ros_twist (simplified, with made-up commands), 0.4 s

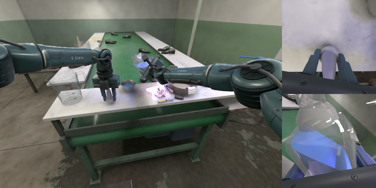R 775 29 130, 92 38 -14, 34 -54 77, 82. L 586 199 28, 1 0 -100, 4 -100 0, 38. Camera 119 7 375, 83 6 -56, 8 -100 0

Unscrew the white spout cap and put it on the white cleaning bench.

right_twist: {linear: {x: 0.000, y: 0.000, z: 0.000}, angular: {x: 0.00, y: 0.00, z: 0.00}}
right_gripper: {position: 0.076}
left_twist: {linear: {x: -0.002, y: 0.001, z: -0.017}, angular: {x: 0.00, y: 0.00, z: 0.00}}
left_gripper: {position: 0.032}
